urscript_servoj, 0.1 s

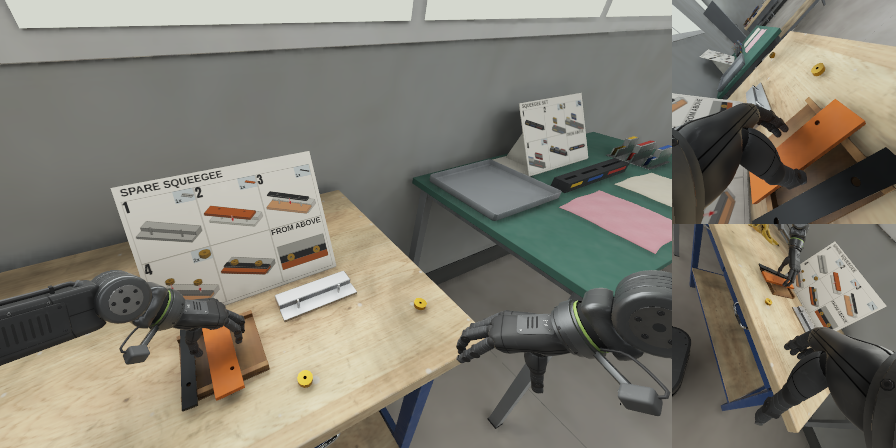R joints 83 99 -89 138 98 -50 -20, 342 -271 1007, 0 0 -100, 58 81 0, 81, tips 13 -10 103, 18 89 104, 3 90 105, -11 90 102, -24 88 86. L joints 86 57 -105 103 104 -39 -34, 493 169 920, 1 -1 -100, -35 94 -2, 58, tips 13 -4 104, 20 -74 106, 5 -75 105, -9 -33 56, -18 -33 50. Torso joints 746. Base. Head -7 36. Camera 140 -11 1433, 81 -10 -58, -12 -99 0
servoj([1.4562, 1.7280, -1.5528, 2.4107, 1.7174, -0.8766, -0.3491]) # right
rq_move(0) # right
set_thumb([0.013, -0.010, 0.103]) # right
set_index([0.018, 0.089, 0.104]) # right
set_middle([0.003, 0.090, 0.105]) # right
set_ring([-0.011, 0.090, 0.102]) # right
set_little([-0.024, 0.088, 0.086]) # right
servoj([1.4960, 0.9958, -1.8239, 1.8059, 1.8193, -0.6793, -0.5979]) # left
rq_move(72) # left
set_thumb([0.013, -0.004, 0.104]) # left
set_index([0.020, -0.074, 0.106]) # left
set_middle([0.005, -0.075, 0.105]) # left
set_ring([-0.009, -0.033, 0.056]) # left
set_little([-0.018, -0.033, 0.050]) # left
set_torso([0.746])
set_base([0.000, 0.000, 0.0000])
set_head([-0.1189, 0.6200])

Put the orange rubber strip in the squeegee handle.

servoj([1.4823, 0.9898, -1.8268, 1.7965, 1.8161, -0.6685, -0.6047]) # left
rq_move(93) # left
set_thumb([0.013, -0.012, 0.104]) # left
set_index([0.020, -0.071, 0.106]) # left
set_middle([0.005, -0.071, 0.105]) # left
set_ring([-0.009, -0.033, 0.055]) # left
